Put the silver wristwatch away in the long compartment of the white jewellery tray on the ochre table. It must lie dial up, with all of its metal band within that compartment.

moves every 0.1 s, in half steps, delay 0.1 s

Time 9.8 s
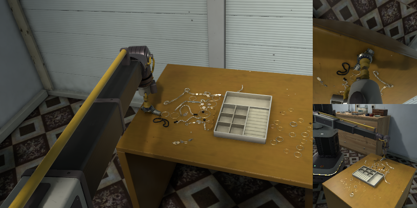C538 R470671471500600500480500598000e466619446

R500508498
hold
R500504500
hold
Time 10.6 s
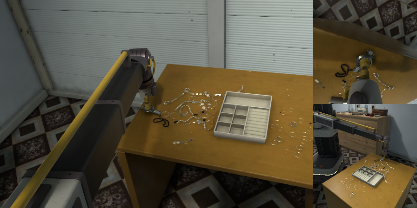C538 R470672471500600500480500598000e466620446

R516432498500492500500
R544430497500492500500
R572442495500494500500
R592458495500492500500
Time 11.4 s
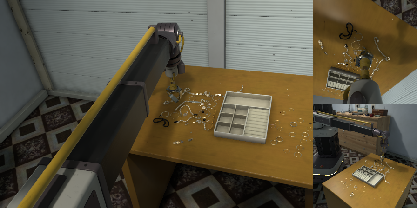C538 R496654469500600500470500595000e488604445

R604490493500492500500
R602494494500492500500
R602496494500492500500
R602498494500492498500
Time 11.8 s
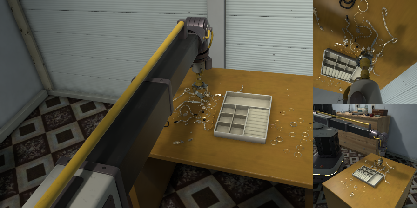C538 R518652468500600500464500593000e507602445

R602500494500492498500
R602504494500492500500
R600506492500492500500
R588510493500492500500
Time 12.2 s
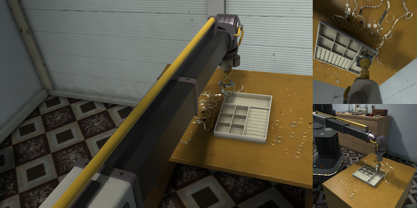C538 R539652467500600500459500591000e526602444

R570510496500494500500
R548510498500496500500
R530508498500496498500
R514504498
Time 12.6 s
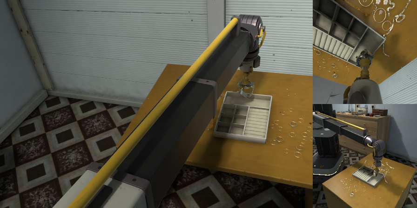C538 R552654466500600500455500590000e540604444

hold
R500498500
hold
R500498500500500502500
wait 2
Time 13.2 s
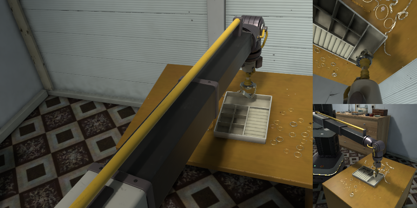C538 R553655466500600500454500589000e542605444

R500512500
R500528500
R500544500
R498550500
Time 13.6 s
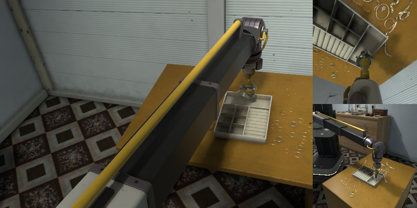C538 R554657466500600500454500589000e542607444

R496550500
R494542503
R496534502
R498528500
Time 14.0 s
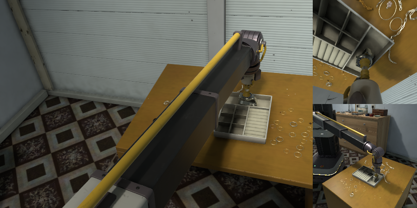C538 R553667466500600500454500589000e541616444

R500520498
R500512500
R500506500
R500502500
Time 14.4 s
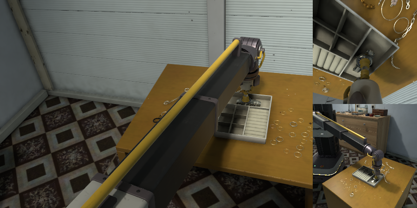C538 R553672466500600500454500589000e541620444

R500502500
hold
hold
R500502500500500500530
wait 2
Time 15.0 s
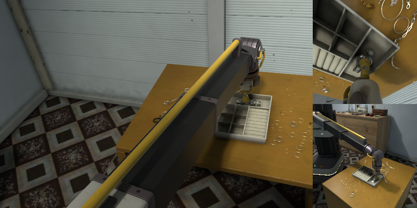C538 R553672466500600500454500589000e541620444

hold
R500502500
hold
R500496500
R500488500
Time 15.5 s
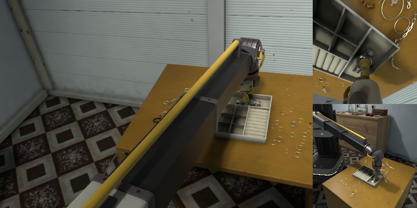C538 R553673466500600500454500589040e541621444

R500474500
R500454500
R500438500
R500432500
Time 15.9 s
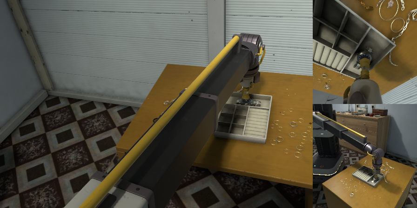C538 R553667466500600500454500589040e541616444

R500436500
R500446498
R500466500
R500484500
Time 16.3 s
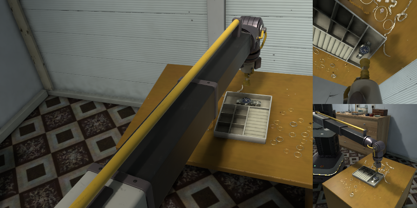C538 R553656466500600500454500589040e541604444

hold
hold
hold
hold
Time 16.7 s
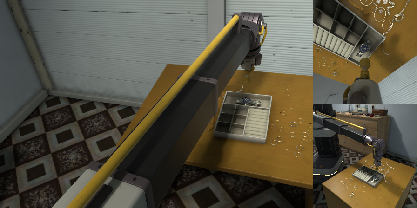C538 R553653466500600500454500589040e541603444

hold
hold
hold
hold
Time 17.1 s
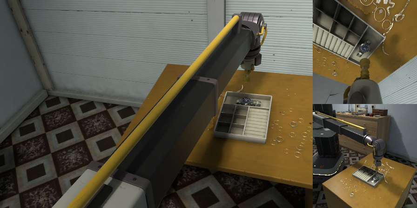C538 R553653466500600500454500589040e541603444

hold
hold
hold
hold
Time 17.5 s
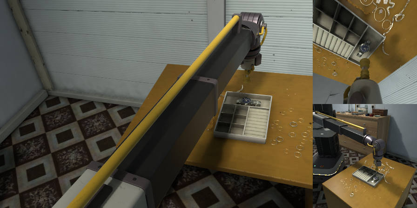C538 R553653466500600500454500589040e541603444

done
